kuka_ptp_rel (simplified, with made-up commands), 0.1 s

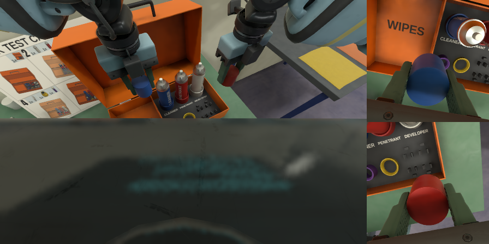R joints 108 37 -77 115 96 -102 51, 410 -139 235, 1 0 -100, 46 -89 0, 46. L joints 128 35 -97 122 -72 86 -68, 362 117 241, 0 1 -100, 46 -89 -1, 46. Torso joints 475. Base. Head 0 66. Camera 126 -1 521, 41 0 -91, 0 -100 0

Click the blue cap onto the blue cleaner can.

R: PTP_REL {A1 0.02, A2 -0.02, A3 0.01, A4 0.04, A5 0.01, A6 -0.01, A7 0.07}
R: GRIP(37.6)
L: PTP_REL {A1 0.02, A2 0.05, A3 0.01, A4 0.07, A5 0.00, A6 -0.01, A7 0.03}
L: GRIP(36.0)
SET_base({forward 1.4, left -3.5, turn_left 0.01})
